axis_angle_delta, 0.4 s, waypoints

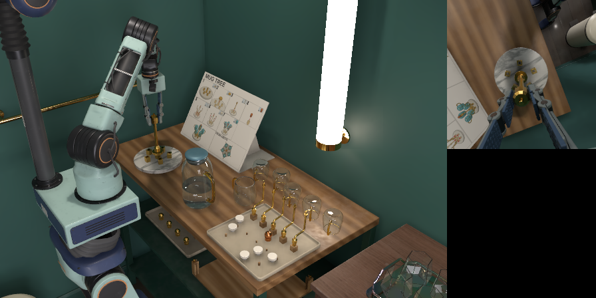R 433 402 998, -1 0 -100, -99 16 1, 31. Base. Camera -392 -1197 1894, 51 70 -51, 80 -59 -2

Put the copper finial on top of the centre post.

position: 0.0 0.0 -0.1; rotation: -0.08 0.72 -0.69 0.5; gripper: 4.6
base: 0.0 0.0 0.0
